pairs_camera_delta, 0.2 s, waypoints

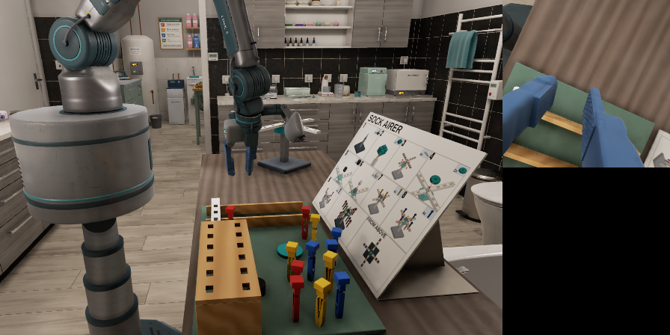R -13 5 957, -4 82 57, 97 -11 22, 34. Base. Camera 413, -1 -95 -31

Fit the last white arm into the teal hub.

position x=-32 y=+33 z=-44 rotation rx=+1.1 ry=+3.5 rz=+2.2
